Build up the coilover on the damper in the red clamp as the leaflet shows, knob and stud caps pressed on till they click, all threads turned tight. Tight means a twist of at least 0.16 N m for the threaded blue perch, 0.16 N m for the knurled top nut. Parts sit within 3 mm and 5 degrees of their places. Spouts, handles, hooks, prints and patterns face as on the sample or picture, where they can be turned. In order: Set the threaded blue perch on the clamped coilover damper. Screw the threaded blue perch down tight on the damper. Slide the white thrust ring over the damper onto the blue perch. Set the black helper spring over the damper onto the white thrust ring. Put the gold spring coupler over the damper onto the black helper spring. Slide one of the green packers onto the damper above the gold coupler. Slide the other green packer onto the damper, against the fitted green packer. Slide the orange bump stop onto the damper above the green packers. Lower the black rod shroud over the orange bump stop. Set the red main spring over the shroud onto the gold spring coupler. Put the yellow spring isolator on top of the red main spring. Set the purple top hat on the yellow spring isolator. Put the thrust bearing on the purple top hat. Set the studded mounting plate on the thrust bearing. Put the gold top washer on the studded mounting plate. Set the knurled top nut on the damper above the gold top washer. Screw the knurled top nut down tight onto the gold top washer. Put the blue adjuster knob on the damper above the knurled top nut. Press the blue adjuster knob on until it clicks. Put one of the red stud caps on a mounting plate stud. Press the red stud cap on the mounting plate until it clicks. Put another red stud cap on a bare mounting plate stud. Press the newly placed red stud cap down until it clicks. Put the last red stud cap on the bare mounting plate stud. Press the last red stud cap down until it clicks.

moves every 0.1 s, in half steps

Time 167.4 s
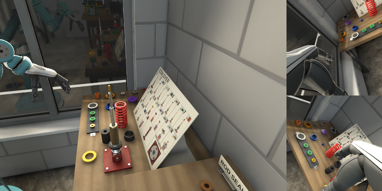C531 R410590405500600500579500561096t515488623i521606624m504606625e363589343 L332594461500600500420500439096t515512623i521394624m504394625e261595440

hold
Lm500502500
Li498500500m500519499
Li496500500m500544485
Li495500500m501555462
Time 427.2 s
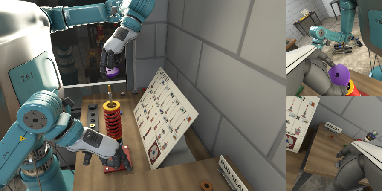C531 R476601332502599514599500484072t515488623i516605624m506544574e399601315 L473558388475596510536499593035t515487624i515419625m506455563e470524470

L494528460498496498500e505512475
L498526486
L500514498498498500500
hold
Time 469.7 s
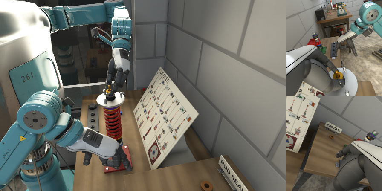C531 R476601332502599514599500484072t515488623i516605624m506544574e399601315 L472573383460588473445500583011t515472625i515438626m506455562e465526488

L500510500t501497499i501504499
Lt500501500i500499500
L500500500
Lt500501500i500498500
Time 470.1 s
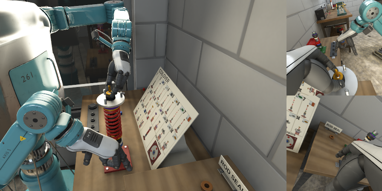C531 R476601332502599514599500484072t515488623i516605624m506544574e399601315 L472575383460588473445500583013t515473625i515436626m506455562e465527488

Lt500502500i500498500
Lt500506500i500493500m500500502
Lt500505500
Lt500502500m500502507
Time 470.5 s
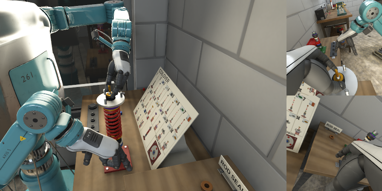C531 R476601332502599514599500484072t515488623i516605624m506544574e399601315 L472575383460588473445500583020t515478625i515430626m506455564e465527488

Li500499500m500502508
Lt500499500m500501508
hold
hold
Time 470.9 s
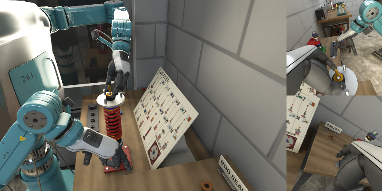C531 R476601332502599514599500484072t515488623i516605624m506544574e399601315 L472574383460588473445500583020t515478625i515429626m506457573e465527488

L509478507m500499502
L519458512
L524452513m500500501
L517460512
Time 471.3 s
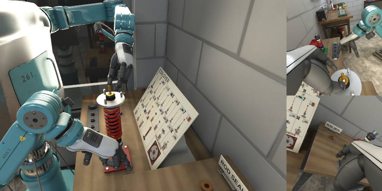C531 R476601332502599514599500484072t515488623i516605624m506544574e399601315 L475569385460588473445500583020t515477625i515429626m506456574e464525489

L511474509
hold
hold
hold
Lt500501500i500499500m500500501
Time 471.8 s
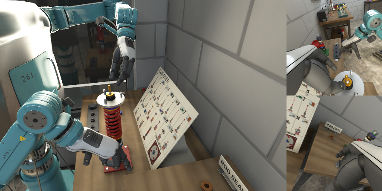C531 R476601332502599514599500484072t515488623i516605624m506544574e399601315 L477565387460588473445500583020t515477625i515429626m506457574e464524490

Lt500508501i501490501m499499511
Lt500520501i504478501m499488532
Lt500529499i503474499m499458546
Lt500527497i506477497m500446538
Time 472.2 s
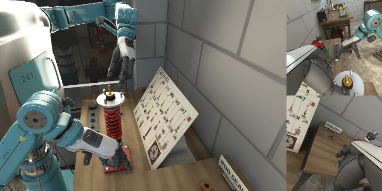C531 R476601332502599514599500484072t515488623i516605624m506544574e399601315 L477565386460588473445500583067t515501625i519404626m505433617e464524490

Li505486497m501451517
Lm501472502
Lm501488499
hold
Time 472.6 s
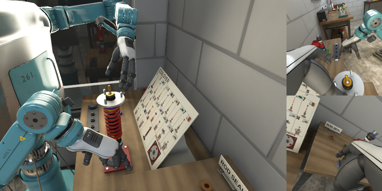C531 R476601332502599514599500484072t515488623i516605624m506544574e399601315 L477565386460588473445500583096t515512623i523394624m506394625e464524490

hold
hold
L508510521502502500500t500495501i501503501m500501500e493500513
L519520544502504498500t500488502i501510501m500507500
L528530569502506496500t500483501i500515501m500512500
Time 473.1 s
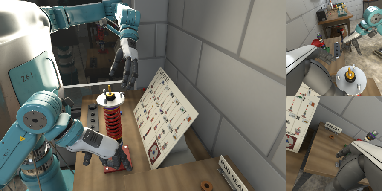C531 R476601332502599514599500484072t515488623i516605624m506544574e398601315 L479567393461588475447500585090t515505624i524402626m506398625e463525493

L534540587504508496500t500486500i500513500m500512500
L535546595504512496500t500489500i500511500m500512500
L531550595505514493500t500488500i500512500m500512500e469528544
L523554594505518491500t500491500i500512500m500512500e468524540
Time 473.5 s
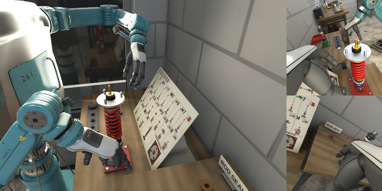C531 R476601332502599514599500484072t515488623i516605624m506544574e398601315 L486577413463591481454500589057t515488624i524418625m506414625e456532503

L510562591505522489500t500494500i500505500m500512500e470526536
L498568587505528487500t500497500i500505500m500505500e470528534
L489572582506532485500t500497500m500505500e469528530
L480576577506534485500t500501500i500501500m500501500e471524525
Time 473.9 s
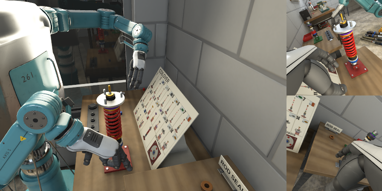C531 R476601332502599514599500484072t515488623i516605624m506544574e399602315 L486590429468594489470501595046t515484624i524424625m506422625e450538511

L474578573504534485500t500496500i500502500m500503500
L470578576504534483500t500499500i500501500
L471574578502534484500t500497500i500502500
L471570582502532484500t500499500i500499500
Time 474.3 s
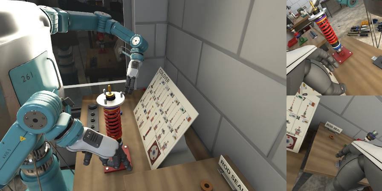C531 R476601332502599514599500484072t515488623i516605624m506544574e399601315 L481606445477597498495500600042t515482624i524425625m506425625e442543516

L474566587500530486500i500499500
L476562593500526486500
L476556595501522488500
L477550599499520488500
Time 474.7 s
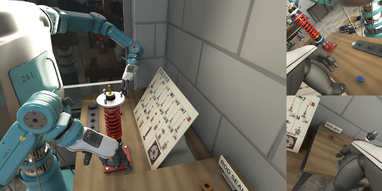C531 R476601332502599514599500484072t515488623i516605624m506544574e399601315 L475621467488599502515500599042t515481624i524424625m506425625e434545522

L477544603499516490500e466492520
L480538607499512492500
L482532607499510492500
L480530609499508492500
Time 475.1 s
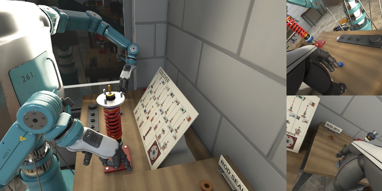C531 R476601332502599514599500484072t515488623i516605624m506544574e399601315 L471629490494600501524500597042t515481624i524424625m506425625e426544526

L482528609499506492500
L482528607499506494500
L485526598499506494500
L488520576500506496500
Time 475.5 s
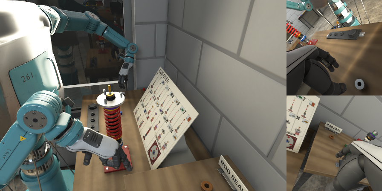C531 R476601332502599514599500484072t515488623i516605624m506544574e399601315 L468634512499600500527501596042t515481624i524424625m506425625e423545527

L492514553
L495508527502502498500
L499502508
hold
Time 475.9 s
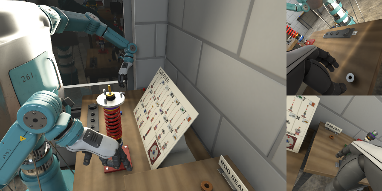C531 R476601332502599514599500484072t515488623i516605624m506544574e399601315 L467636517500600500529500596042t515481624i524424625m506425625e423546526

hold
L500500500
L498512498
L492530497
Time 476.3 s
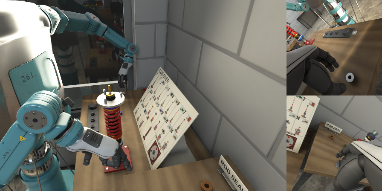C531 R476601332502599514599500484072t515488623i516605624m506544574e399601315 L467637517500600500529500596042t515481624i524424625m506425625e424546526

L489544493
L489548493
L493546495
L496540498e519520486
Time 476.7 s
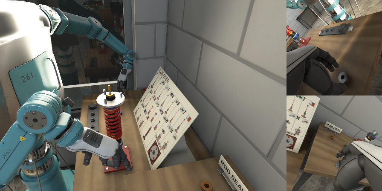C531 R476601332502599514599500484072t515488623i516605624m506544574e399601315 L465647515500600500529500596042t515481624i524424625m506425625e426552524

L498534500
L500530500
L500524498
hold
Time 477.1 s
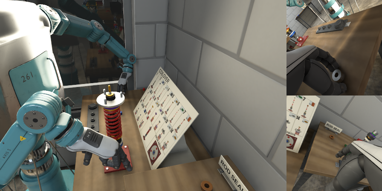C531 R476601332502599514599500484072t515488623i516605624m506544574e399601315 L465653515500600500529500596042t515481624i524424625m506425625e429556521

hold
Lt500497500i500503500m500503500
Lt500495500i500505500m500505500
Li500505500
Lt500496500i500505500m500505500
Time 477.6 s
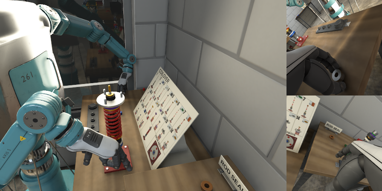C531 R476601332502599514599500484072t515488623i516605624m506544574e399601315 L465653515500600500529500596034t515478624i524429625m506429625e429556521

Lt500496500i500505500m500505500
Lt500496500i500505500m500505500
Lt500496500i500505500m500505500
Lt500496500i500505500m500505500
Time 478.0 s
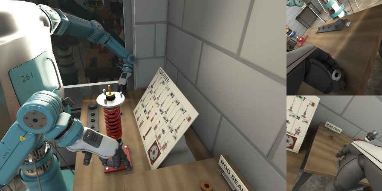C531 R476601332502599514599500484072t515488623i516605624m506544574e399601315 L465653515500600500529500596025t515474625i524434626m506435625e429556521

Lt499500500i500501500m500502500
Lt500493498i499503499m500502499
Lt501485496i499506498m500505497
Lt502482495i499508498m500507497
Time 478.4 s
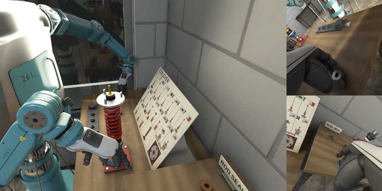C531 R476601332502599514599500484072t515488623i516605624m506544574e399601315 L465653515500600500529500596022t515473624i524436626m506436625e429556521

hold
Lt501487497
hold
hold
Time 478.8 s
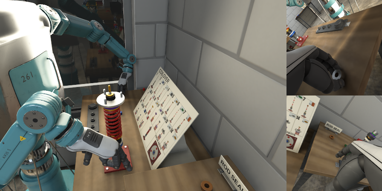C531 R476601332502599514599500484072t515488623i516605624m506544574e399601315 L465653515500600500529500596021t515472624i524436626m506437625e429556521

L500478500m500506498
L500454500
L502436500
L502432498t501485496
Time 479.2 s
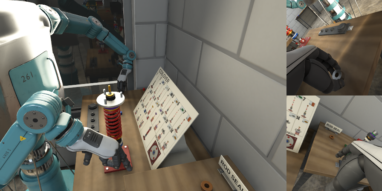C531 R476601332502599514599500484072t515488623i516605624m506544574e399601315 L465645515500600500529500596021t515472624i524436626m506437625e425550525

L505432489500498500500t502483495i499509497m500507497
L511432477498496500500t502481494i498510497m500508497
L523432455498492500500t502480494
L535432436500490500500m499509497
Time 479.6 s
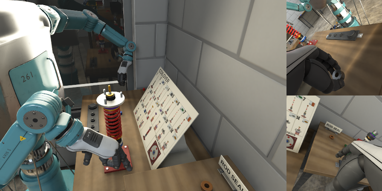C531 R476601332502599514599500484072t515488623i516605624m506544574e399601315 L468630510500600500526500597020t515472624i524436626m507437625e420542528

L542436423500488502500t502481494
L545440414498484500500
L544446410498480500500
L544450409500476500500
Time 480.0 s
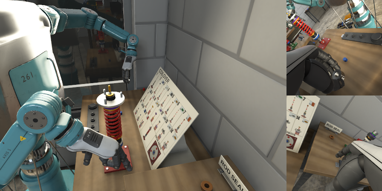C531 R476601332502599514599500484072t515488623i516605624m506544574e399601315 L476617493500600500515500599020t515472624i524436626m506437625e421540528

L544456405500470500500
L541462403498466500500e525494491
L541464401498464500500
L541466399498462500500
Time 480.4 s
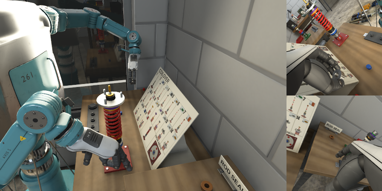C531 R476601332502599514599500484072t515488623i516605624m506544574e399601315 L486609472500600501492499600020t515472624i524436626m506437625e426539526

L539468399498462500500
L539468399500462500500
L541468399500462500500
L541468399498460500500
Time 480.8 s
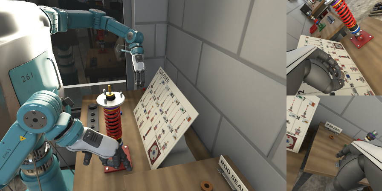C531 R476601332502599514599500484072t515488623i516605624m506544574e399601315 L494602451500600501465499594020t515472624i524436626m506437625e436540521

L539468401498460500500
L537466399500462500500e567488448
L529462398500462498500
L519456397500462498500
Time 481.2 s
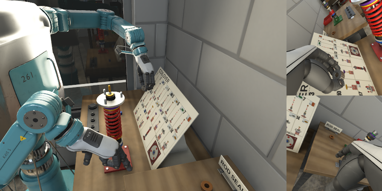C531 R476601332502599513599500484072t515488623i516605624m506544574e399601315 L501595429500600501441499581020t515472624i524436626m506437625e450538510

L503450401498464500500
L487446405498466500500
L470444409498470500500
L454440417500476498500
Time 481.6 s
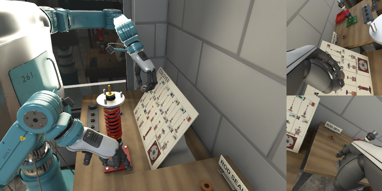C531 R476601332502599513599500484072t515488623i516605624m506544574e399601315 L499584409500600500423500564020t515472624i524436626m506437625e461536496

L441438426500480500500e535464436
L432438433500484500500e531458432
L427438438500486500500e526458429
L425440440500486500500e522456425
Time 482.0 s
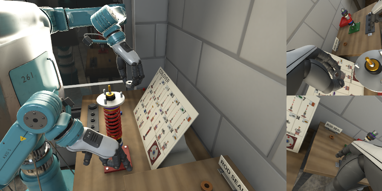C531 R476601332502599514599500484072t515488623i516605624m506544574e399602315 L487573396501600500417500555020t515472624i524436626m506437625e468528481

L429442444498488502500e516454424
L436452451500490502500
L458482466500492500500
L478510482
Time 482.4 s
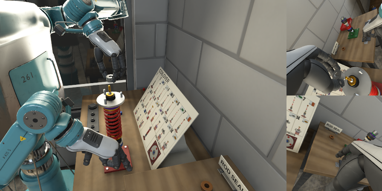C531 R476601332502599514599500484072t515488623i516605624m506544574e399602315 L473562384501600500412501547020t515472624i524436626m506437625e471520467

L493514495
hold
L500502500500500502500
hold
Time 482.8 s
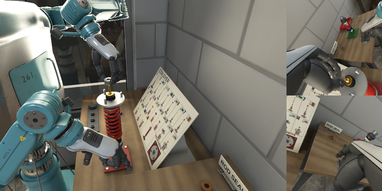C531 R476601332502599514599500484072t515488623i516605624m506544574e399602315 L472564384500600500412500547020t515472624i524436626m506437625e471521466

L500500500
L502502500t501487497i499508498m500505498
L502508500
L502520500
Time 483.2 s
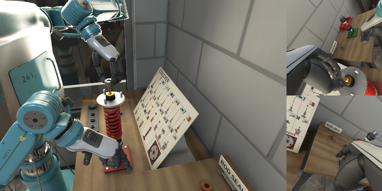C531 R476601332502599514599500484072t515488623i516605624m506544574e399602315 L472564383500600500412500547021t515472624i524436626m506437625e471522466

L500532500
L500534500
L500530500
L500518500
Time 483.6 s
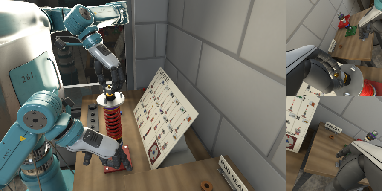C531 R476601332502599514599500484072t515488623i516605624m506544574e399602315 L472572383500600500412500547021t515473625i524437626m506437625e471526466

hold
Lt501485496m500505498
L500504500t502483495i499508497m500506497
Lt502481494i499509497m500507497
L500502500500504500500t502478493i498511497m500508497
L500502500500524500500t502477492i498511496m500509496
L500502500500548500500i498512496
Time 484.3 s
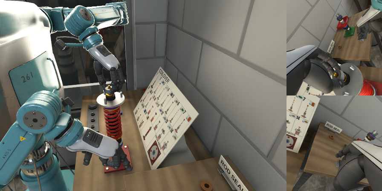C531 R476601332502599514599500484072t515488623i516605624m506544574e399602315 L472572383500600500415500553020t515472624i524437625m506438625e471526468

L500504500500574500500t502477492e488508558
L500504500500594500500
L500502500500600500500
L500502500500600502500
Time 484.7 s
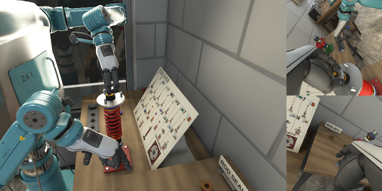C531 R476601332502599514599500484072t515488623i516605624m506544574e398601315 L472572383500600500460500592019t516471624i524437625m506437625e469529478

L500502500500598502500
L500502500498596500500
L500502500498598500500
L500502500500604500500
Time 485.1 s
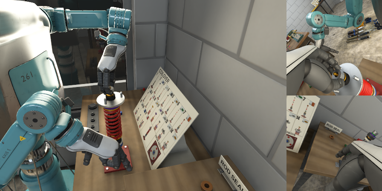C531 R476601332502599514599500484072t515488623i516605624m506544574e398601315 L472572383500600500529500596019t516471624i524436625m506437625e470534475

L498502500500608500500
L498502500500608500500
L498502500500606500500
L498502500502606500500t500479493m500509497e501484399
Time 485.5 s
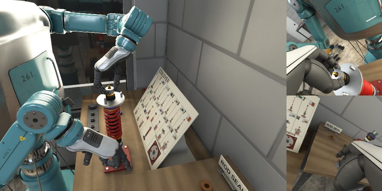C531 R476601332502599514599500484072t515488623i516605624m506544574e398601315 L472572383500600499587500549019t516471624i524436625m506437625e472537457

L498502500502596500500t500490497i499506498m500504498e496462412
L498502500502578500500t501500500i500499500m500499500
L498502502500550500500t500501500
L500502502t500501500i500498500m500498500
